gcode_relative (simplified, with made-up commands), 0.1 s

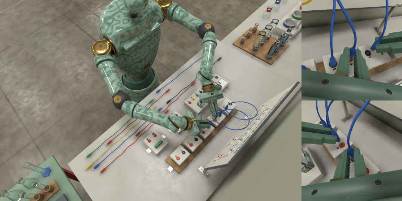R 759 -115 912, 42 71 -56, 86 -50 1, 10. L 754 -41 910, 74 -42 -52, -49 -87 0, 10. Base. Camera 935 -526 1854, -44 28 -85, 68 73 -11

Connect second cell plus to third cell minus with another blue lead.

T1 G91 G1 X0.0 Y1.0 Z-3.5 A0.0 B0.0 C0.0 S0.3
T2 G91 G1 X0.5 Y-0.8 Z-3.5 A0.0 B0.0 C0.0 S0.3
